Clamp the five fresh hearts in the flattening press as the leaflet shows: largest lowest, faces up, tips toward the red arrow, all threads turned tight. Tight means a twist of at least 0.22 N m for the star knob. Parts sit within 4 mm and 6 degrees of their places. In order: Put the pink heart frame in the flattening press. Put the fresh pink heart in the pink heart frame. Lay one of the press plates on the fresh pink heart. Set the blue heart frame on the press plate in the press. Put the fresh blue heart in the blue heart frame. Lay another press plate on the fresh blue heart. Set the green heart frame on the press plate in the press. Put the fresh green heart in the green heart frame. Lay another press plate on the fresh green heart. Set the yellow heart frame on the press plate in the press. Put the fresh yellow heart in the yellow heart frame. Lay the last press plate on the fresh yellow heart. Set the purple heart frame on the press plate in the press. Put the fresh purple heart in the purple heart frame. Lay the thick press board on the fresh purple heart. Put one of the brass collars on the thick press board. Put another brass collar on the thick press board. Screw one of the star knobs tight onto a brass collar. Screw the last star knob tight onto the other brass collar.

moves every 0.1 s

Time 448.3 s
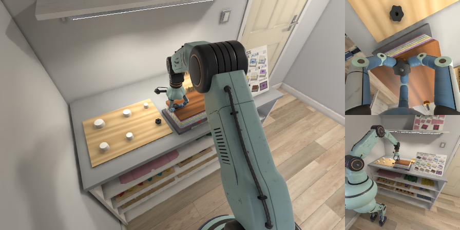C546 R504648406500600500540500592028t500477631i519510631m483514631e524545331 E473546

hold
hold
hold
R501500499500521500500
R501500499500543500500i480492486m514481486
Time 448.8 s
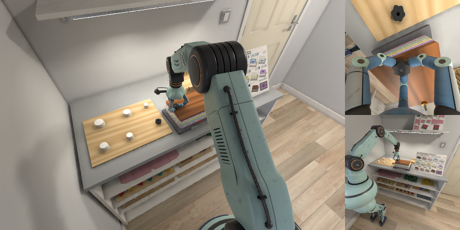C546 R504648406500600500548500588027t500477631i518510631m483514631e524545331 E473546

R500500499500550501500
R499500499500548501500
R500500500500491500500i479497487m513481487
Ri478501487m511480487
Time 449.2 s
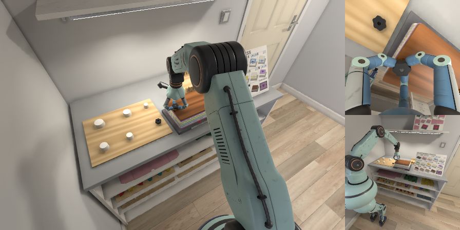C546 R505648406500600500577500564025t500478630i519506630m483512630e524545332 E473546

hold
hold
R501500499500501500500
R501500499500502500500
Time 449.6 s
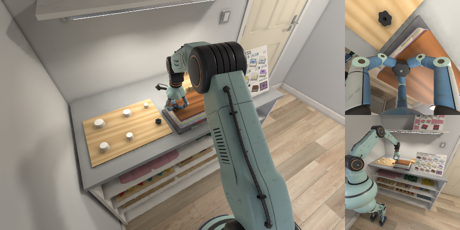C546 R504648406500600500571500570025t500478630i516508630m481510631e524546332 E473546

R501500499500507500500
R501500499500513500500i481497488m516484486
R501500499500516500500
R501500499500516500500
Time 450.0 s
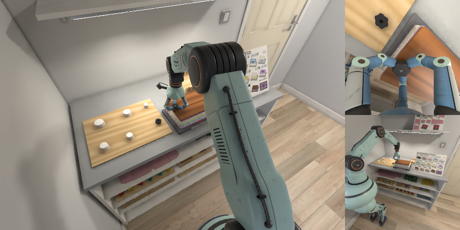C546 R505648406500600499580500561025t500478630i517508630m482511631e524546332 E473546

R500500499500512500500
R500500500500497500500
Ri479501488m512480486
hold
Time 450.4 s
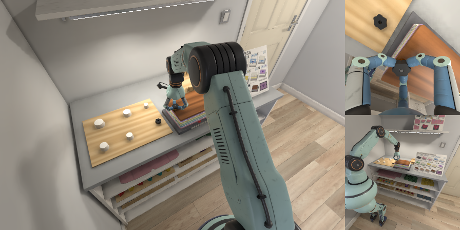C546 R505648406501600499582500557025t500478630i517507630m483512630e524546332 E473546

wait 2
Rt500509495i485499492m511486491
Rt500503498i495500498m503495498
Rt500499500i501500500m499500500
Rt500497500i502502500m497501500
Rt500495500i504504500m495502500
Rt500491502i508508501m491503501
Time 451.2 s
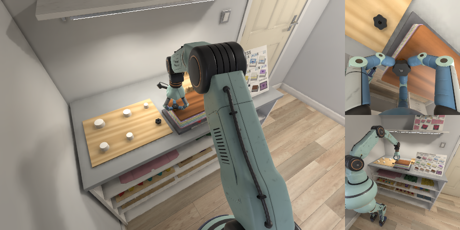C546 R505648406501600499583500556033t500474631i521509630m480514631e524546332 E473546

Rt500494501
Rt500497501i505505501m495501501
Ri502502501m498500501
hold
R500499500
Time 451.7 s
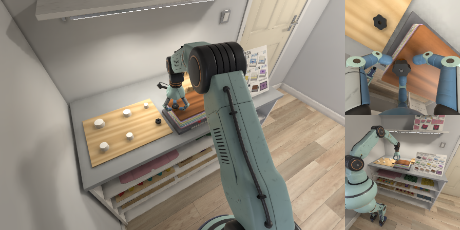C546 R505648406501600499583500556046t500469632i527515632m473516632e524546332 E473546

R500498500
R500495500
R500486500
R500477500500498500500
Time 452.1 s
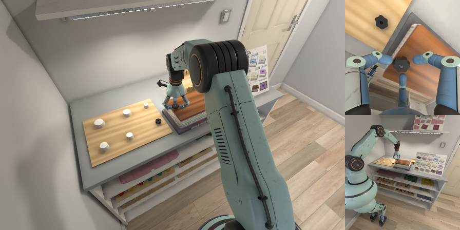C546 R505643406500600500583500556046t500469632i527515632m473516632e524544331 E473546

R499475500500492500500
R499477500500484500500
R498480500500475500500
R496485499500469500500
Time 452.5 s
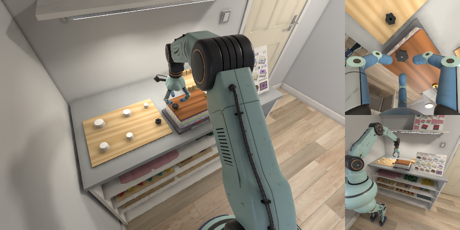C546 R504634406500600500563500578046t500469632i527515632m473516632e524541328 E473546

R493489498500466500500
R491492498500466500500
R489495498500466500500
R488497498500466500500
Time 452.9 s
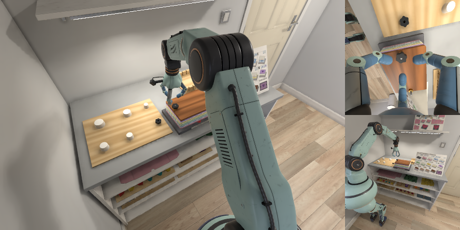C546 R500631405500600500515500599046t500469632i527515632m473516632e523539327 E473546

R487498497500466499500
R486499496500466499500
R484501496500466500500
R485504497500467500500
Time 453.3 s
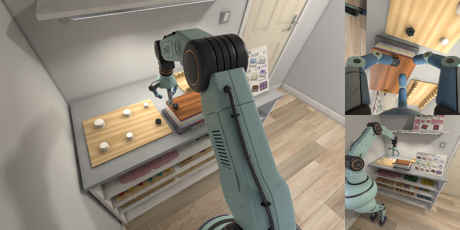C546 R493631404500600500464500593046t500469632i527515632m473516632e520540326 E473546

R485508497500466500500
R484512497500466500500
R484520497500466500500
R485528497500466500500
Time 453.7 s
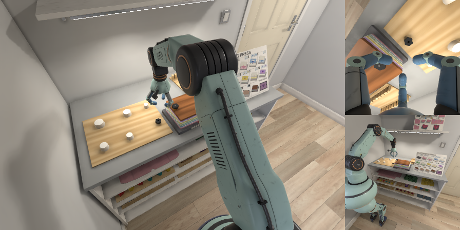C546 R486638403500600500422500562046t500469632i527515632m473516632e517543327 E473546

R485538496500467500500
R486542497500469500500
R489537498500475500500
R493526499500483501500
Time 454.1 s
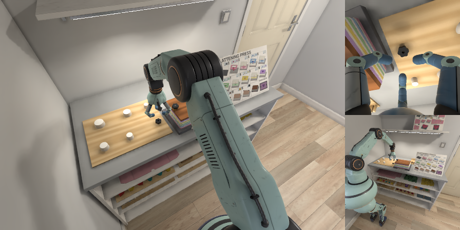C546 R481654401500600500403500525046t500469632i527515632m473516632e512550331 E473546

R497513499500491501500
R499504499
hold
hold
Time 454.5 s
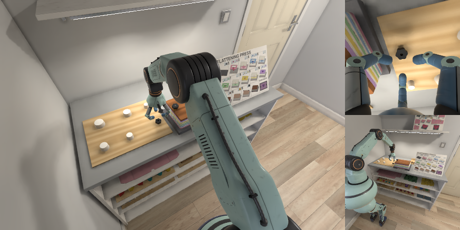C546 R480656401500600500402500520046t500469632i527515632m473516632e511552332 E473546

R501504501501497500500
R501508501501493500500
R501512501500490500500
R501514500500489499500
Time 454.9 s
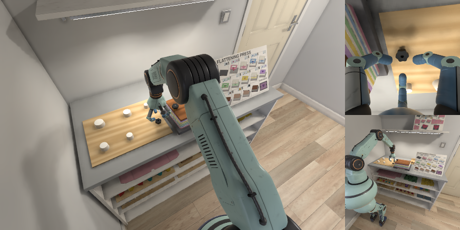C546 R481660401500600500400500509046t500469632i527515632m473516632e511553332 E473546

R501515500501491499500
R500515500500494500500
R500514500
R500514501
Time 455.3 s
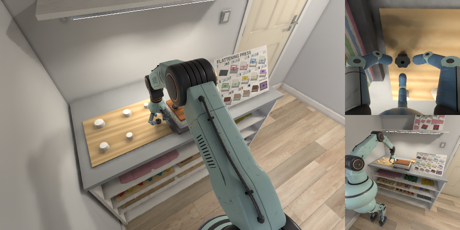C546 R481667401500600500400500501046t500469632i527515632m473516632e510557334 E473546

R500515500
R500513500
R500507500
R500502500
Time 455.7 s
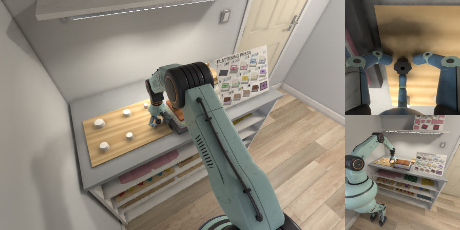C546 R481671401500600500400500501046t500469632i527515632m473516632e510560335 E473546

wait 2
Rt500504500i496498500m504497500
hold
Rm504497500
Rt500505500i496498500m504498500
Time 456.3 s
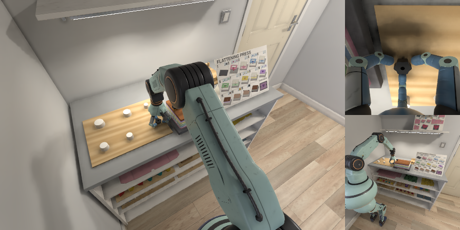C546 R481671401500600500400500501038t500473632i524514632m477513632e510560335 E473546

Ri496498500m504498500
Rm504498500
Rt500503500i496498500m504498500
Rt500503500i496498500m504498500
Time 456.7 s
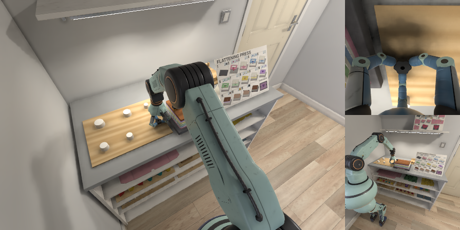C546 R481671401500600500400500501029t500477632i520512632m481511633e510560335 E473546

Rt500503500i499499500m501500500
Rt500500499i498499498m503498498
Rt500502497i494497496m507496495
Rt500505496i490494494m510494493
R500499500
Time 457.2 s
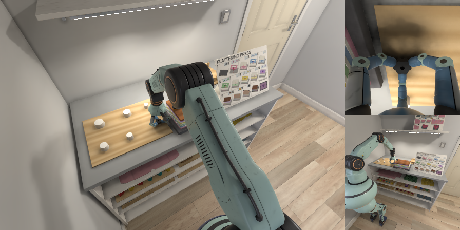C546 R481671401500600500400500501027t500477632i519511632m482510632e510560335 E473546

R500491500m509495495
R499483500i492496496
R497478501501499497500
R494474503501498493500
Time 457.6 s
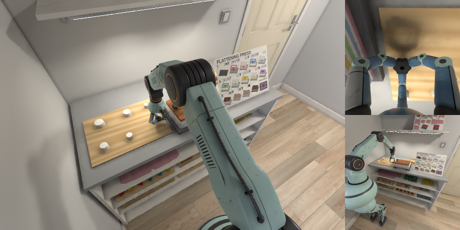C546 R480665402502600501400502501026t500478631i519510631m483509631e510557334 E473546

R490466508502496487500
R491458514503493482500
R508459520503485485500
R529463526501478490500
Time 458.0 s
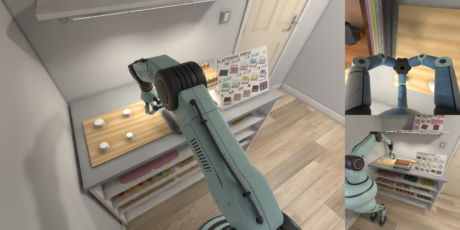C546 R480648408522597506403522488026t500478631i519510631m483509631e506557332 E473546

R545469529499476496500
R551476527497475499500
R553481524497474501500
R555485521496474502500
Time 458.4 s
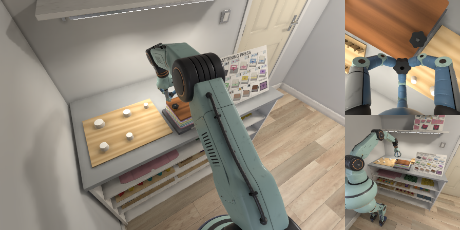C546 R501637420520597511416523452026t500478631i519510631m483509631e517552334 E473546

R555488518495475504500
R555492517495476504500
R557494515495476504500
R558496514494476505500
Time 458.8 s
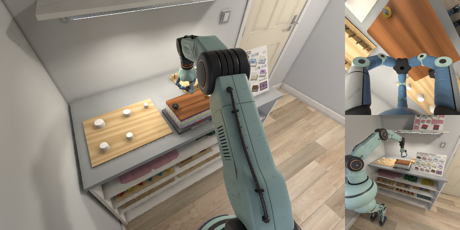C546 R525633427510599509438513422026t500478631i519510631m483509631e531551337 E473546

R557497513493476505500
R555499512493476505500
R541506509495482504500
R523512505498490502500
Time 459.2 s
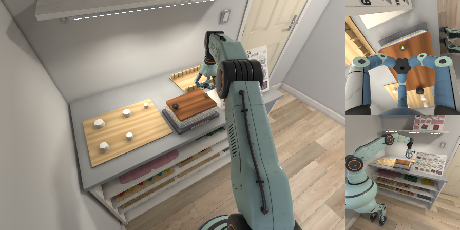C546 R547633432500600501466501406026t500478631i519510631m483509631e544563344 E473546

R509509502
R502503501500499500500
hold
hold
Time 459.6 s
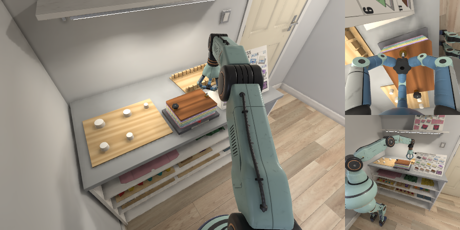C546 R550635432500600500470500405026t500478631i519510631m483509631e547565346 E473546

R499508499
R498515498499500500500
R498515499i491495495m508496496
R499511499
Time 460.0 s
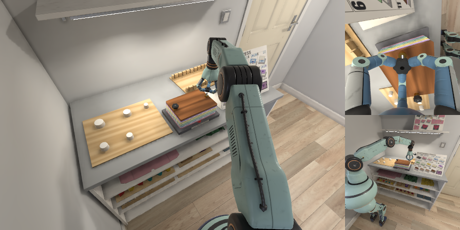C546 R549640432500600500470499405026t500478631i519510631m483509631e546566346 E473546

R500506499
hold
hold
R500501500
R500503500
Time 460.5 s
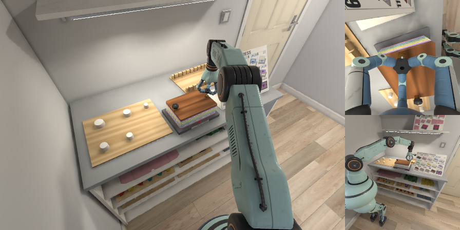C546 R549642432500600500470499405026t500478631i519510631m483509632e546566346 E473546

R500505500500500499500
R500505500
R500505501
R500505501
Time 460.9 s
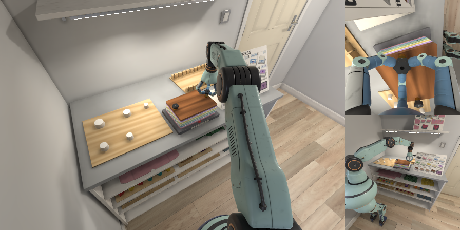C546 R549644432500600499470500405026t500478631i519510631m483509632e546567346 E473546

R500505500
R500505500501500500500
R500504500
R500500500500500500500
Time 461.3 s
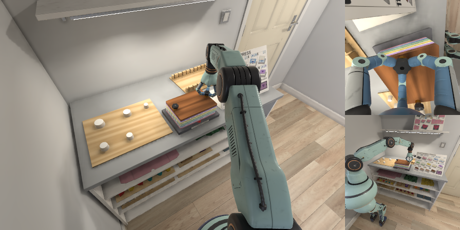C546 R549646432500600500470501405026t500478631i519510631m483509632e546567347 E473546

hold
hold
hold
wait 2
R500500500500522500500
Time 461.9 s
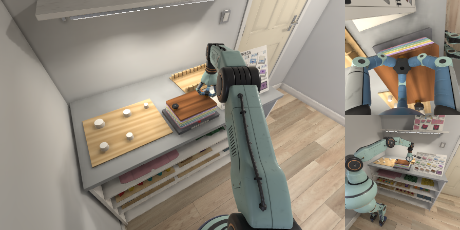C546 R550645432500600500466500406026t500478631i519510631m483510632e546567346 E473546

R500500500500544500500
R500500500500551500500t500506497i491495494m508495495
R500500500500551500500
R500500500500552501500
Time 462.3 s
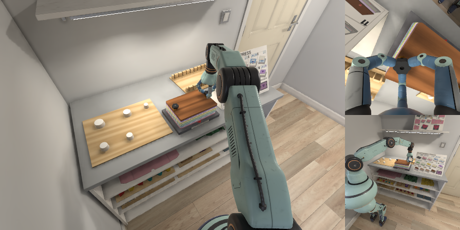C546 R549645432501600500410501457026t500478631i519509631m483509632e546568346 E473546

R500500500500551501500
R500500499500552500500
R500500499500552500500
R500500499500552500500
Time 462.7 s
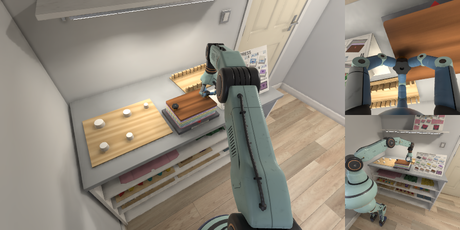C546 R550646432501600500403501524026t500478631i518510631m482509632e546568346 E473546

R500500499500552501500
R500500499501551501500
R499500499501551500500
R499500499500552500500
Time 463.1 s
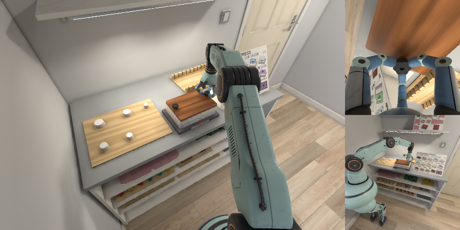C546 R550646432501600500458500591026t500478631i518510631m482510632e546567346 E473546

R499500499500552501500
R499500499500552501500
R499500499500552501500
R498500499500552500500
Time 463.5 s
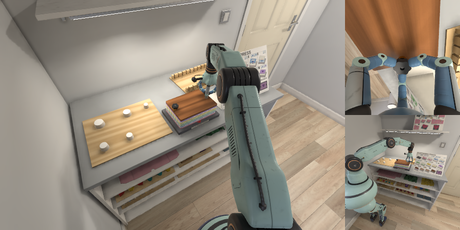C546 R550646432500600500526500597026t500478631i518510631m482510632e546568347 E473546

R498500499501551500500
R498500499501551500500
R498500499500552501500
R498500500500552501500
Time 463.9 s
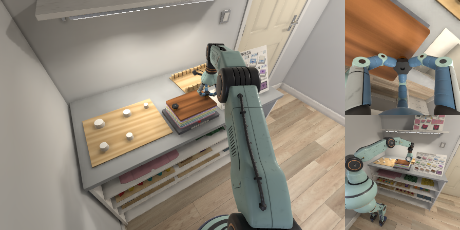C546 R550646432500600500591500541026t500479631i519510631m482510632e546568347 E473546

R498500500501552500500t500505498m509493495
R498500500501552500500
R498500500500552501500
R498500500500552501500
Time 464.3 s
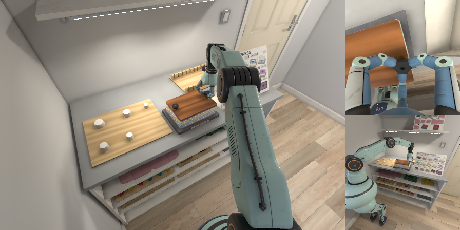C546 R550646432500600500593500464026t500478631i519510631m483510632e546568347 E473546

R498500500500548500500
R498500500500530500500
hold
R499500501501502499500
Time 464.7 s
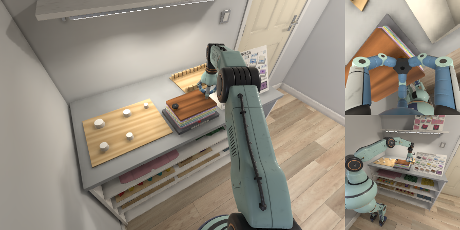C546 R550646432500600500574500433026t500478631i519510631m483510632e546568347 E473546

hold
R499500501500499500500
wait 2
Rt500504498i492496496m506495496
Rt500501499i497499499m502498499
Rt500499500i501500500m499500500
Rt500497500i503501500m498501500
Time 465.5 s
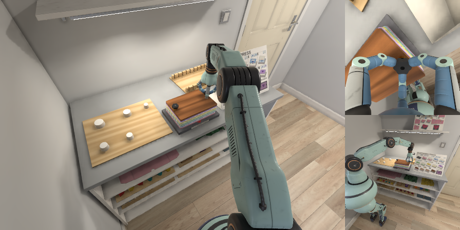C546 R550646432500600500574500433027t500478631i519510632m482510632e546568347 E473546

R499501500t500495501i504502500m496502500
R499501500t500493500i506504500m492504500
Rt500495501i506504501
Ri503502501m496503501
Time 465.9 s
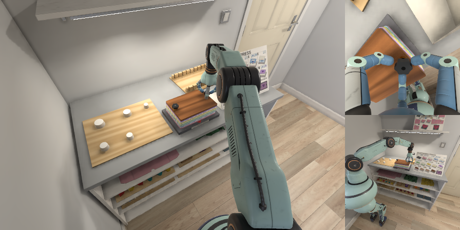C546 R549646432501600500574500433041t500471632i525514632m476514632e546568346 E473546

R500500500500497500500
R500500500500478500500i499500500
R500500500500458500500
R500500500500449500500
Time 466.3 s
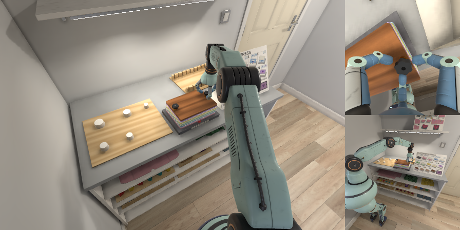C546 R549646432500600500592500461043t500470633i526515632m474515633e546567346 E473546

R500500500500447499500
R501500500500447499500
R500499500500448500500
R500500500500448500500
